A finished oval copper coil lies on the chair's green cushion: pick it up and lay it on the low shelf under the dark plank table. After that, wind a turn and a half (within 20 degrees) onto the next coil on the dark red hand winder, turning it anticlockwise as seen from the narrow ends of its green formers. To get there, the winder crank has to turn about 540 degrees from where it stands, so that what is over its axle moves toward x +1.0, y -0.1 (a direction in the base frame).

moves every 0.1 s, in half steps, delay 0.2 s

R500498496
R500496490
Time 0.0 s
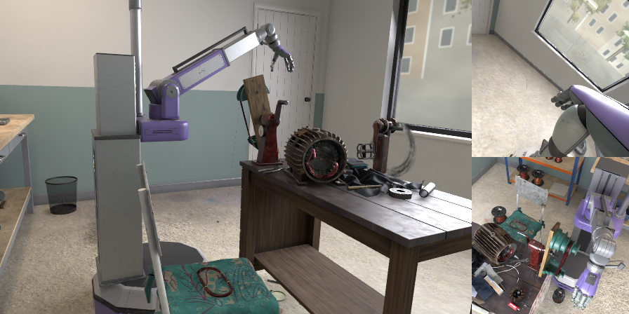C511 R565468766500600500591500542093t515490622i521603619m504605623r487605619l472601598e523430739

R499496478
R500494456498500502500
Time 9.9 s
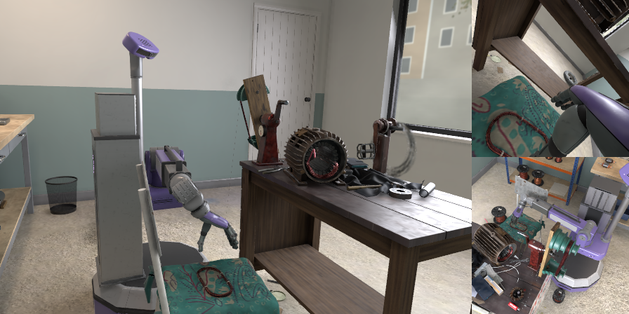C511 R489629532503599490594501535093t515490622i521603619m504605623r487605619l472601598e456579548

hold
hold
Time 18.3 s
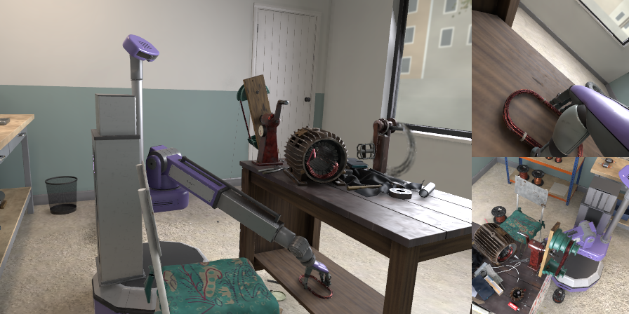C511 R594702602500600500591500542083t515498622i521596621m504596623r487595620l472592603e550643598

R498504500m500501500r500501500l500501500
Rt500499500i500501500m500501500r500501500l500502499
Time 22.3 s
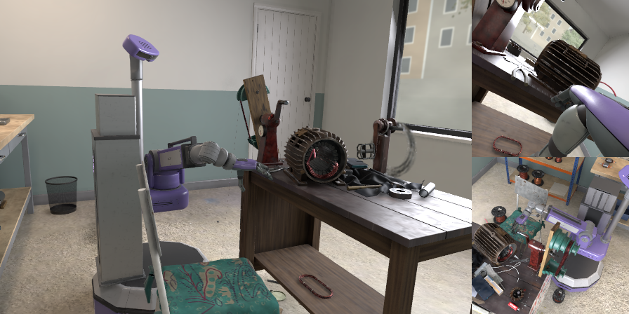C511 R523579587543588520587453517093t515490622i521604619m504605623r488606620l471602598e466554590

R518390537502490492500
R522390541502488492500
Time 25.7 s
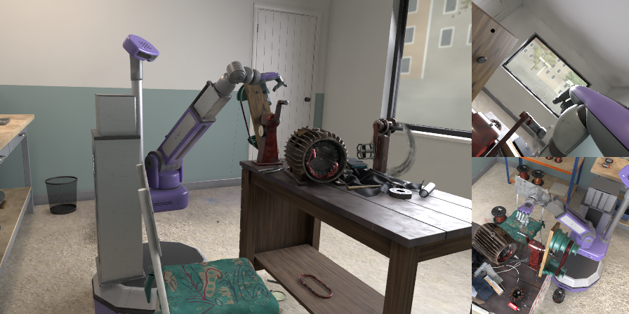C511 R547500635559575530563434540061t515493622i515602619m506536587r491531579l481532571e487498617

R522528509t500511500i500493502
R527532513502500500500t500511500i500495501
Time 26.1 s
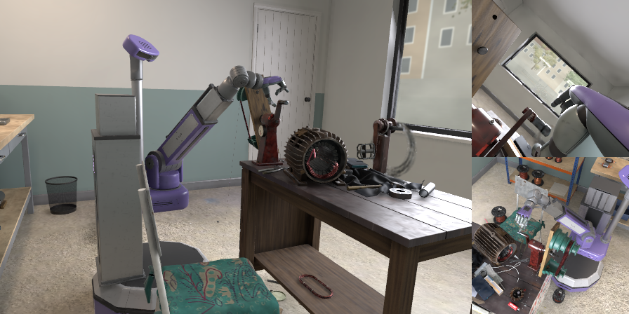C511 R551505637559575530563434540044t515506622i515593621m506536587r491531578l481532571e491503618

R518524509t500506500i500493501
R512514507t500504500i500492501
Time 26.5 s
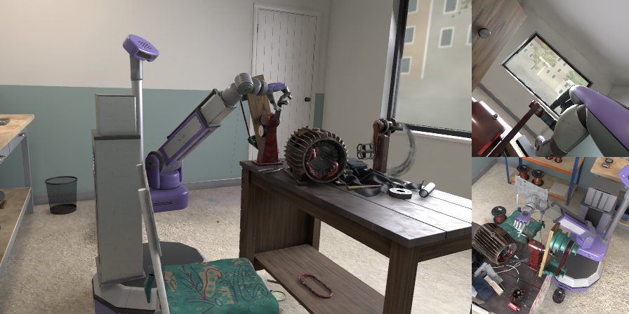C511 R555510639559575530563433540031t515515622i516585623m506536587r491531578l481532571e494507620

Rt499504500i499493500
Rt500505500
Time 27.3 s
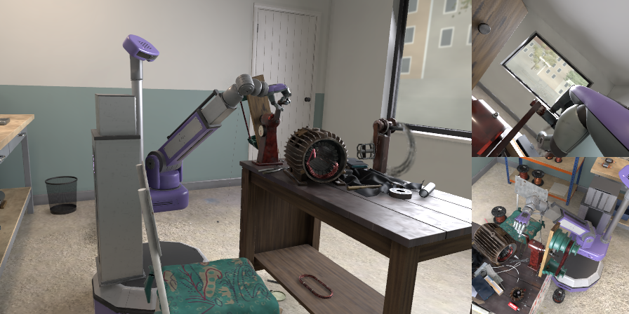C511 R556511639559575530563433540011t516525621i516565622m507536585r491531576l481532569e494508620

Rt500502500i499500500r500500501
Rt500504500i500497500
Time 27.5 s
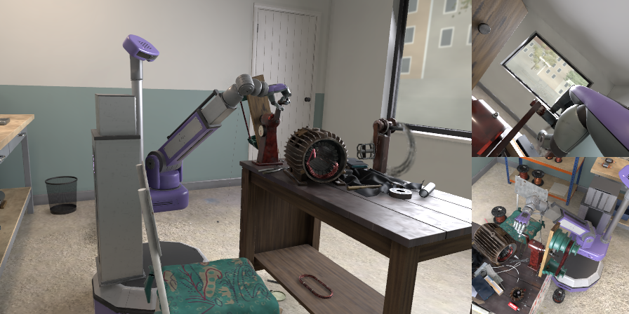C511 R556511639559575530563433540016t515523622i516570623m506536587r491531578l482532570e494508620

Ri500495500
Rt500504501
Rt500504501i500496500
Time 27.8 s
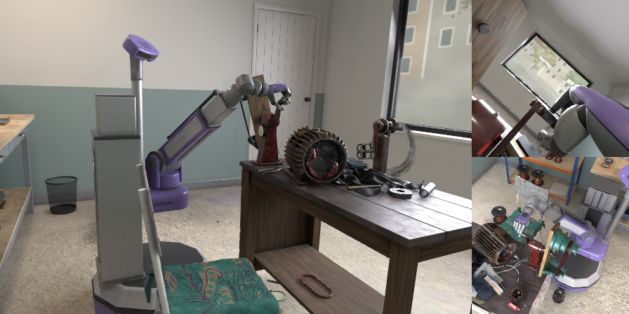C511 R556511639559575530563433540012t515525622i515568623m506536587r491531578l482532570e494508620

Ri500496499
Rt500505500i501495500
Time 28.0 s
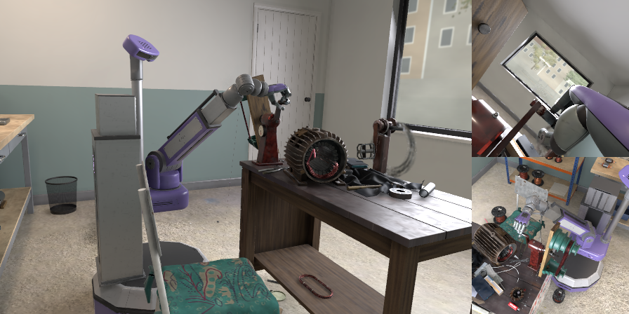C511 R556511639559575530563433540009t515527622i515566623m506536587r491531578l482532570e494508620

Rt499506500i500497500
Rt500506499i500501500
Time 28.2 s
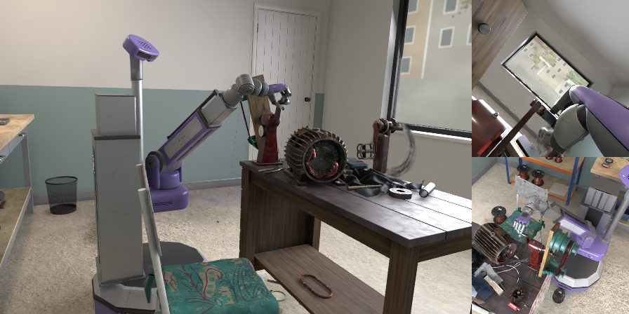C511 R556511639559575530563433540005t515529622i516563622m506536587r491531578l482532570e494508620

Rt500505499
Rt500505500i500501500
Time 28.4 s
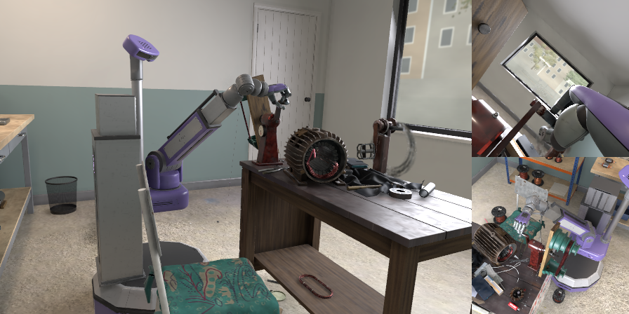C511 R556511639559575530563433540001t515533622i516562622m506536587r491531578l482532570e494508620

Ri499506501
Rt499503500i499506501
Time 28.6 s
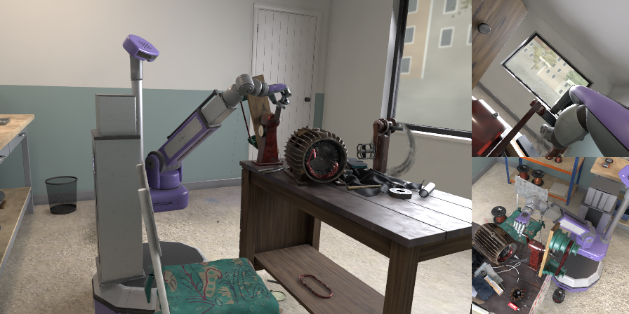C511 R556511639559575530563433540000t515536622i516563622m506536587r491531578l482532570e494508620

Rt500505500
Rt500503500
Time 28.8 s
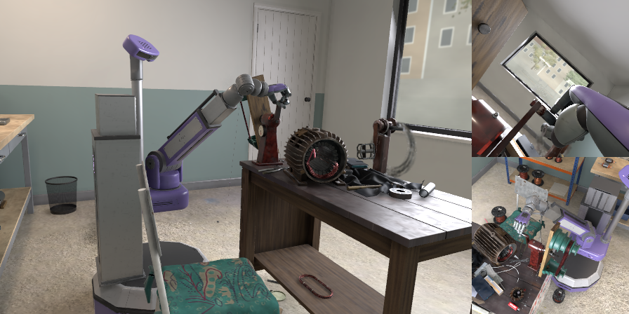C511 R556511639559575530563433540000t515538622i515566623m506536587r491531578l482532570e494508620

Rt501512495i502486498m500499498r500500498l501500499
Rt501509495i502489498m500498496r500499496l502499496
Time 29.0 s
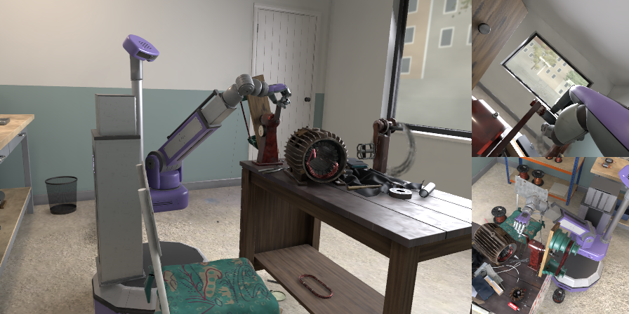C511 R556511639559575530563433540000t515539623i515569623m506536587r491531578l482532570e494508620

Rt500505498i501494499
Rt501513495i501491498m500498496r500499496l502499496
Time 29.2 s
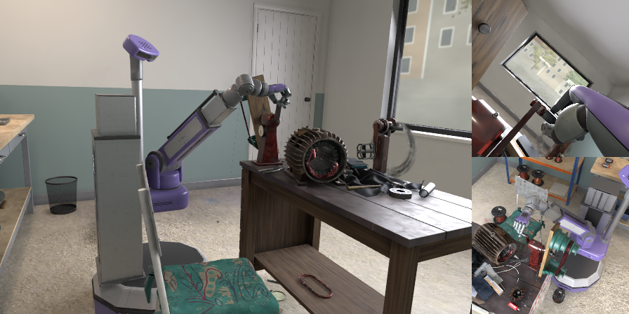C511 R556511639559575530563433540000t516541622i516561622m506536586r491531577l482532569e494508620

Rt502519492i502485496m501498496r500499496l501499496
Rt501516493i501489497m501498496r500499496l501499496
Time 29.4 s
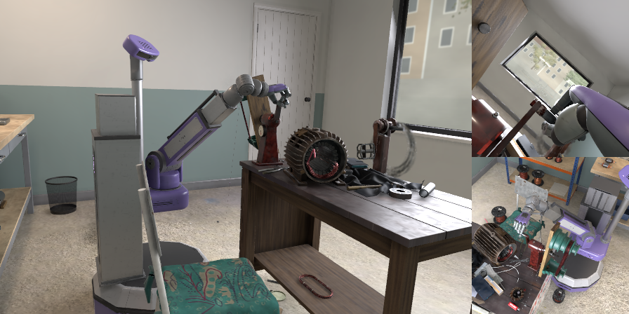C511 R556511639559575530563433540000t516541622i516560622m506535584r491530575l483531566e494508620

R508502504t501519492i502487496m501498496r500499496l501500496
R518508509500500498500t502523490i503484495m500498496r500499496l501500497
R537520516t502526488i503481493m500498496r500499496l501500497
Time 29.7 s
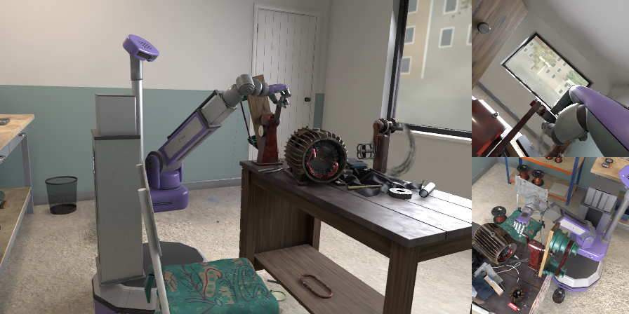C511 R556511639559575530563433540000t516541621i516559622m507535583r492530572l483530563e495508620

R551530522502500498500t501528485i503483493m500499496r500499496
R563550525t502530483i504480491m500499496r500499496l501501498
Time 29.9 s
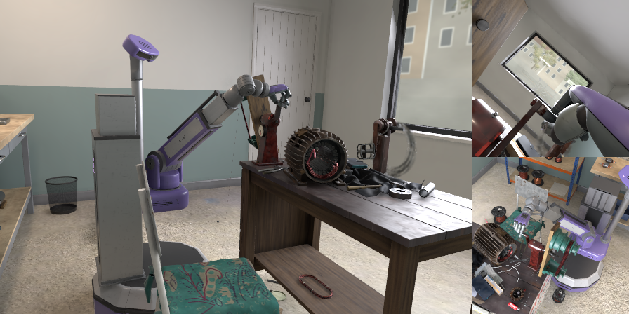C511 R558512640560574530563433539000t517543621i517555621m507534580r492529570l483530561e497509621

R565568525500500500500t503531482i505476489m500499496r500500496
R553582522496500504500t502527484i505473487r500500496l500501499
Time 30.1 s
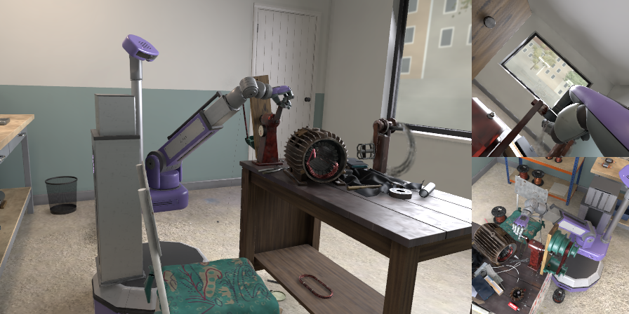C511 R563514642560573531562432539000t517545620i517555621m507535575r492528568l484530559e502513623

R537590514496500506500i506471486m500498498l500501499
R516592507496500508500r500500497
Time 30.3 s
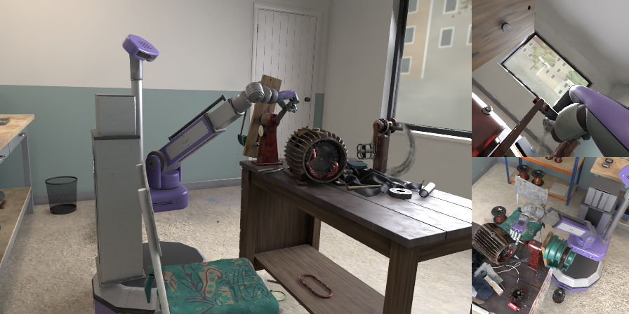C511 R570521644560574530563433539000t517548620i516558621m507535573r492528567l484531558e507518625

R498590500496500510500i506470486
R480588491497498512500m501499498r500501497
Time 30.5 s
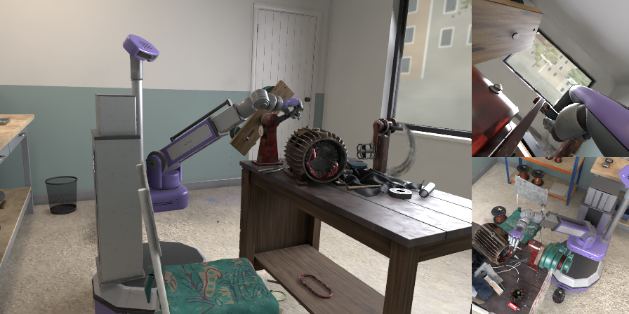C511 R573530646558577529565436541000t517548620i516557621m506534572r492528565l483531557e509524627

R463580486497498514500
R447570478495500514500m500499498
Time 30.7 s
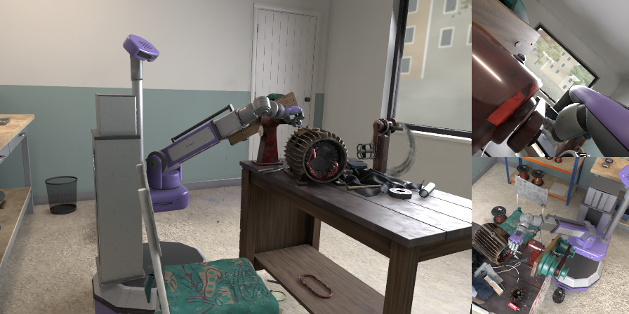C511 R573540646554580527568440542000t517548620i516557621m506534572r492528565l483531556e509530627

R437558473495500514500
R425542469495500512500
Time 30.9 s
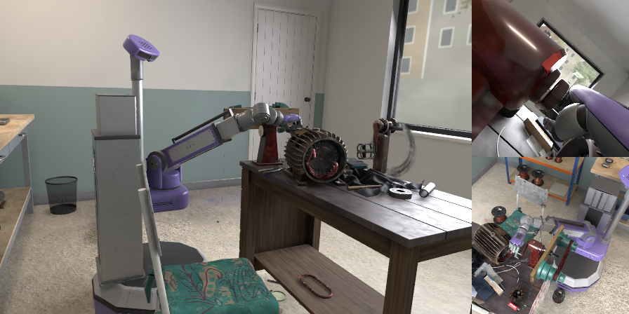C511 R569548644549583526571444543000t517548620i516558621m507534572r492529564l483531556e505534626

R416526466497500512500
R412506464496498510500t501525486i506468485
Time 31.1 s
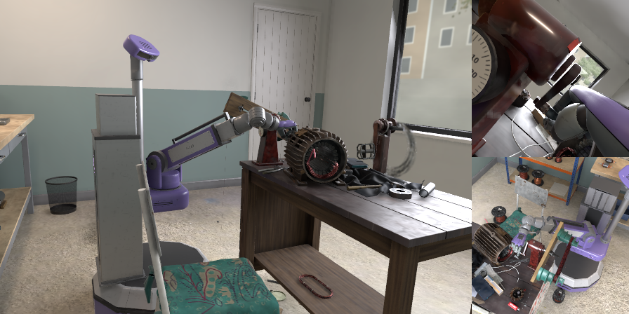C511 R563554642545586524574449544000t517548620i516558621m507534572r492529564l483531556e500536625

R412488464496498508500
R418468466
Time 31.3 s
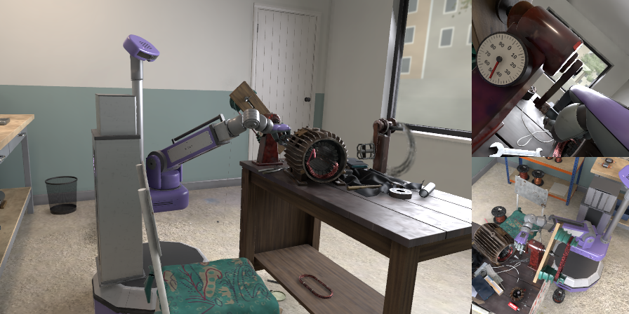C511 R555556638542588523576453544000t517548619i516558621m507534571r492529564l483531556e494537623

R424452467
R435436473
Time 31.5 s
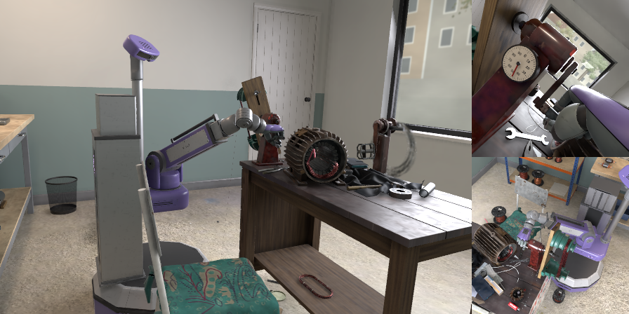C511 R546555635539589521577455545000t517548620i517558621m507534571r492529564l483531556e487534621

R447424476502498496500t501528484
R463414484504498492500
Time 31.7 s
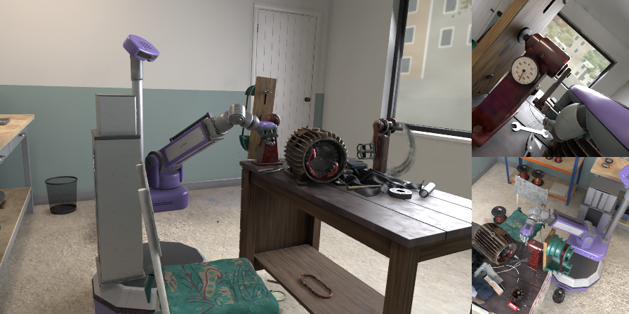C511 R539551632539590521577456545000t517547620i517557621m507534571r492529564l483531556e482530619

R477408489506500490500
R496404496507500488500
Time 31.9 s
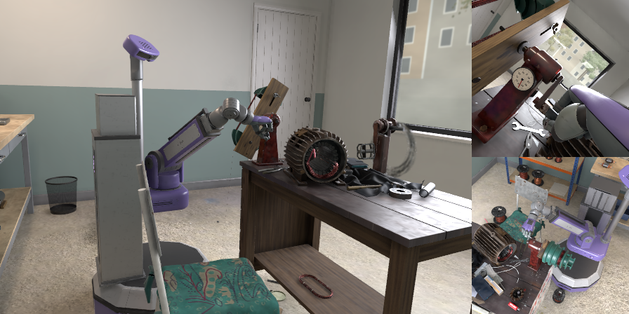C511 R534544630540589522577454545000t517547620i517557621m507533571r492529564l483531556e479525617

R512408503507498486500t501530482
R529412511507498484500
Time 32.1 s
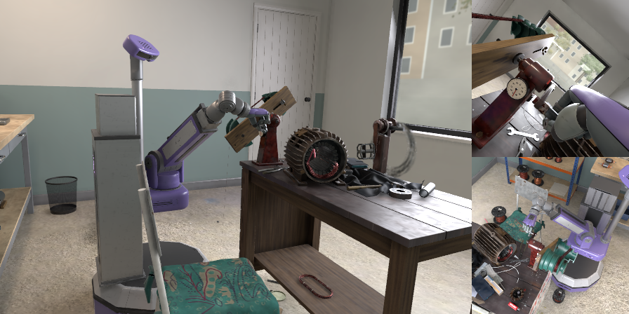C511 R533535630544587523575451544000t517546621i517557621m507533571r492529564l483531556e478519616

R547420518507498484500
R559432523507498484500
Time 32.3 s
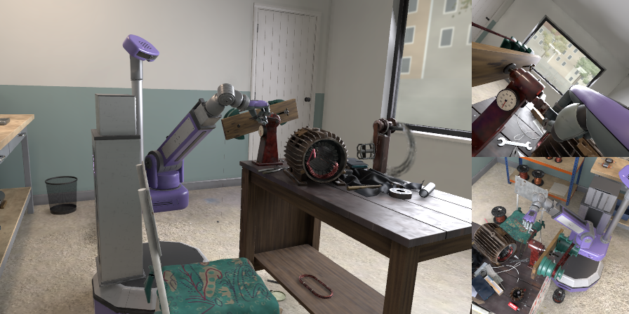C511 R535526630547584525573446543000t517546621i517556621m507533571r492529564l483531556e479514616

R569448527507500484500t501532481
R577468530505500486500
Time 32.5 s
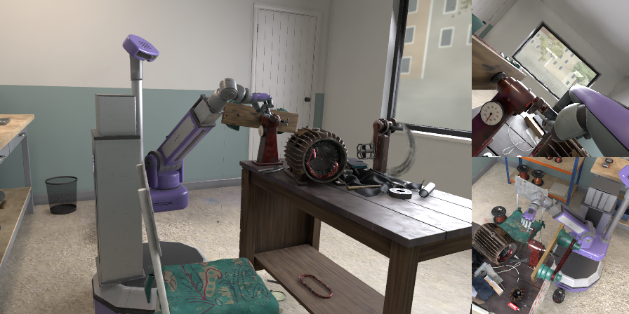C511 R540519633552581527570442542000t518546621i517555621m507533571r492529564l483531556e483510617

R586484534505500488500i505473486
R588508534504500490500i505474487
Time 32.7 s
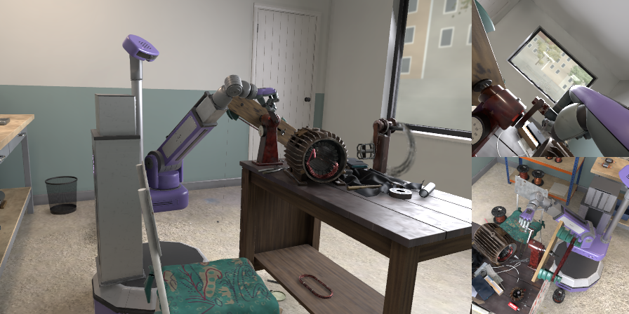C511 R547514635556578528566437541000t517544622i517554620m507533571r492529564l483531556e489509619

R586528534504500494500t502535479
R579552530t503534480i505473486
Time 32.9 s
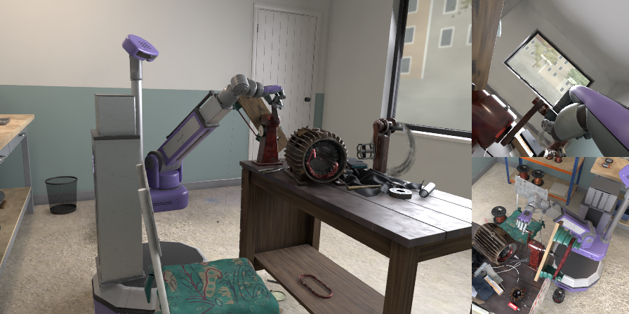C511 R555512639559575529564434540000t517544622i517553620m506533571r492529564l483531556e495509621

R571570527502498500500t504535479i506472485
R555586521500498502500t503534480
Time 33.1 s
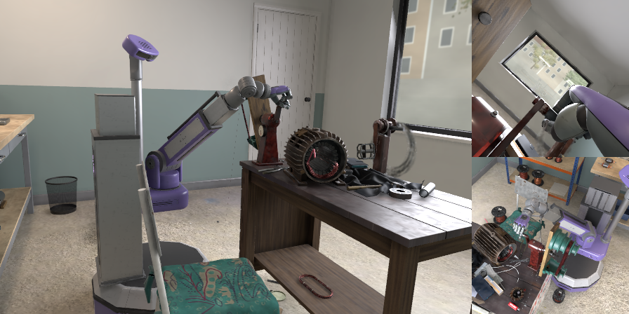C511 R563514642560574530563433540000t517545622i517554620m506534571r492529564l483531556e502512623

R537592514500500504500
R516594505498500508500
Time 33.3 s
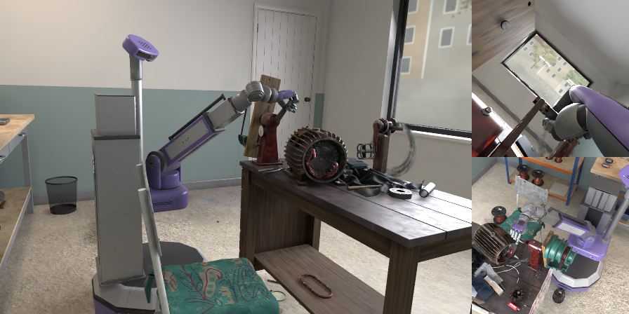C511 R570521645559575530563434540000t517547621i517557621m506534572r492529564l483531556e507517625

R500592498498500510500
R480586491496500510500
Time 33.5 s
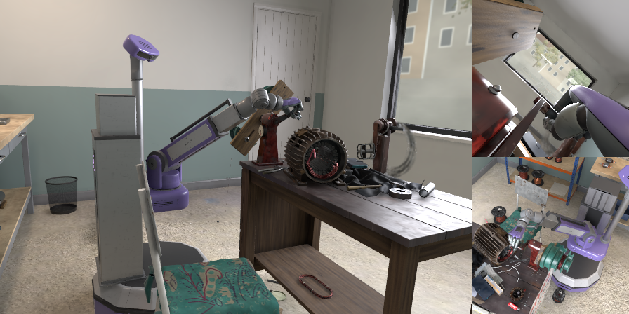C511 R573530646557577529565436541000t517548621i516558621m506534572r492529564l483531556e509524626

R463580486497500512500
R447570478497498514500
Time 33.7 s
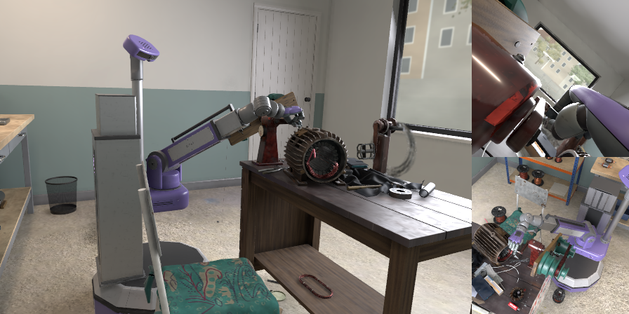C511 R573539646554580527568440541000t517548621i516558621m506534572r492529564l483531556e509529627

R437558473497498512500
R429542471495500512500
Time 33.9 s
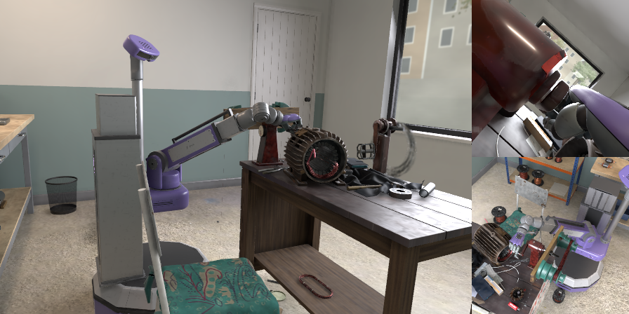C511 R569548644550583526571444542000t517549621i516559622m506534572r492529564l483531556e505534626

R429526471496500510500
R437512475498498508500
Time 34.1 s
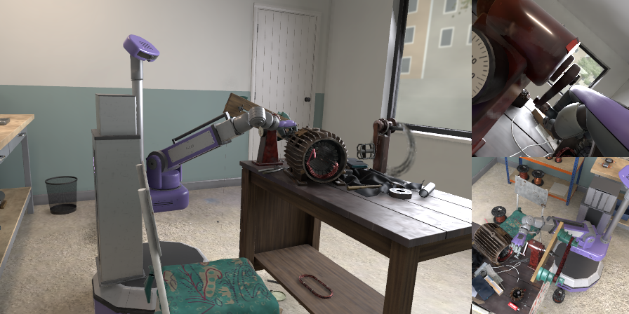C511 R563554642545586524574449544000t517549620i516559622m506534572r492529564l483531556e500536625

R447502478498498504500
R461496484
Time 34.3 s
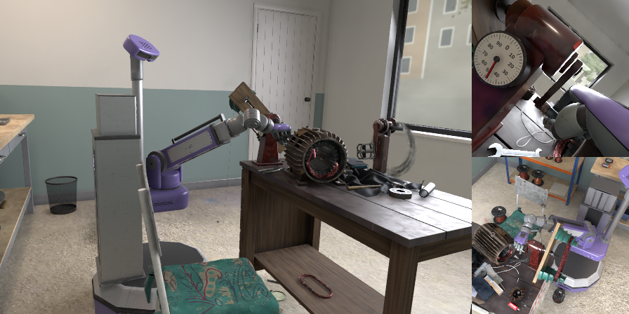C511 R556556639542588523576452544000t517549621i516559622m506534572r492529564l483531556e496537623

R471494487500500502500t503530482i507466483
R482494493
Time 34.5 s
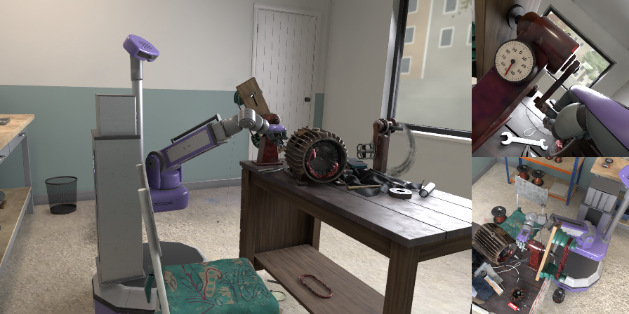C511 R552557637541589522577454545000t518549621i516558622m506534572r492529564l483531556e493536622

hold
hold
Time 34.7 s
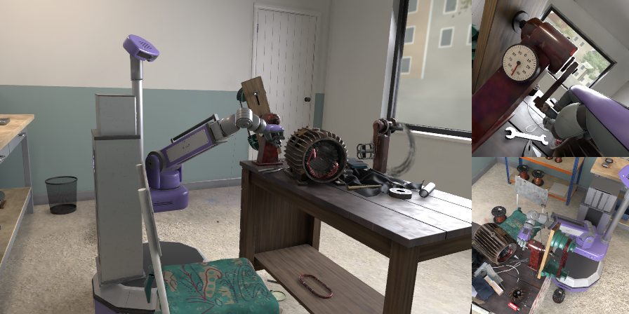C511 R550556636540589521577455545000t518549621i516558621m506534572r492529564l483531556e491536622

hold
Rt501519490i504479492m500499499r500500499
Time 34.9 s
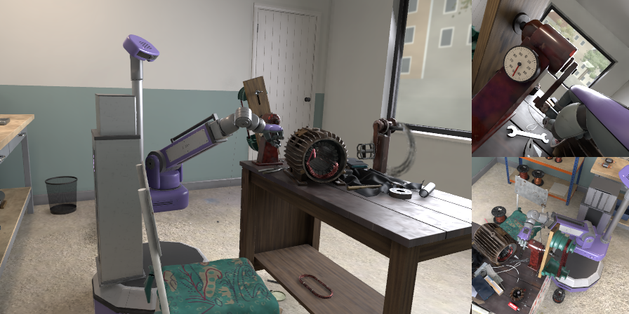C511 R549556636539590521577455545000t518548621i516558621m506534572r492529564l483531556e491536622

Rt500503499i501496499m500500499r500500499l500500501
Rt500499500i500501500m501500500r499500500l499500500
Rm501500500r499500500l501500500
Rt500499500i500499500m500500499r500500499l501500500
